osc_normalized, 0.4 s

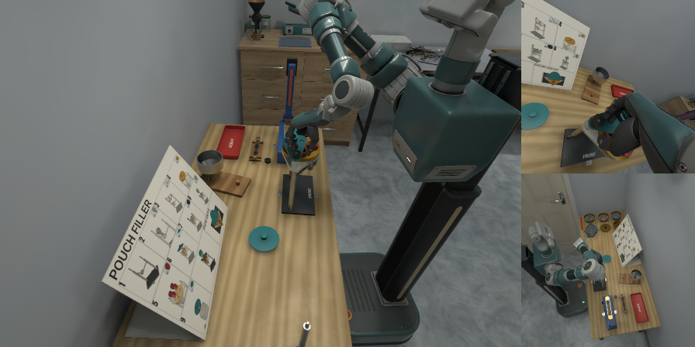R 372 -45 257, 1 0 -100, 80 -60 1, 29, tips 15 24 124, 23 69 126, 6 68 125, -10 41 66, -22 39 59. Base. Camera 513 619 734, -3 -76 -65, -100 3 0

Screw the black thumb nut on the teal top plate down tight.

[0.058, 0.087, -0.013, 0.000, 0.000, 0.000, 0.38, 0.000, 0.000, 0.000, 0.006, 0.022, 0.000, 0.000, 0.000, 0.000, 0.000, 0.000, 0.000, 0.000, 0.000, 0.000, -0.002, 0.000, -0.001]
